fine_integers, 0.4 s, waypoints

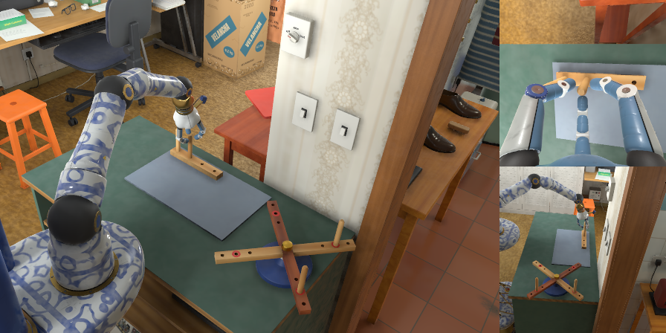R 698 248 126, 31 13 -94, -45 -85 -27, 26, tips 0 -21 146, 18 11 146, -19 10 147. Base. Camera -348 -728 1114, 65 44 -61, 61 -79 8
69795,24751,12634,-28106,7402,-4030,2649,0,-2112,14639,1847,1067,14623,-1860,1037,14669,0,0,0

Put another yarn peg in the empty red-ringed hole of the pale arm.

69758,24818,9321,-28086,7391,-4053,2653,0,-2108,14606,1934,1099,14664,-1865,1049,14665,3,-3,0
